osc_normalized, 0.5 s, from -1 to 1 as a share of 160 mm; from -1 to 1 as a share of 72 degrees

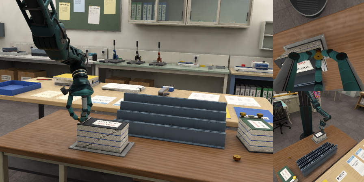R 470 169 130, 0 -1 -100, 44 90 0, 21, tips 0 -18 152, 16 9 152, -16 10 152. Base. Camera -289 -652 461, 80 58 -19, 59 -80 4

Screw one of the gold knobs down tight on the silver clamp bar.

[0.002, 0.000, 0.000, -0.006, -0.002, -0.816, 0.92, 0.000, 0.000, 0.000, 0.000, 0.000, 0.000, 0.000, 0.000, 0.000, 0.000, 0.000, 0.000]
